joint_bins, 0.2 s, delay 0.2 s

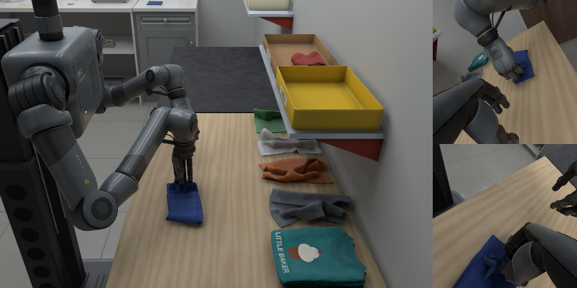R joints 20 28 -48 124 42 -101 -30, 382 -51 37, 7 -42 -91, -13 90 -42, 0, tips 17 43 121, 24 58 124, 6 61 125, -13 53 121. L joints -12 27 -14 144 44 -88 -24, 374 142 91, 0 0 -100, -49 87 0, 46, tips 17 -15 124, 26 -78 125, 6 -78 125, -15 -79 121. Torso joints 681. Base. Camera 477 -1061 782, 1 86 -51, 100 -1 0

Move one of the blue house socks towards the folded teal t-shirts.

127 127 130 127 131 129 127 49 128 122 128 129 132 128 128 131 128 128 131 128 128 128 128 128 128 128 128 123 128 128 128 128 128 128 128 128 128 128 128 128 128 128 128 128
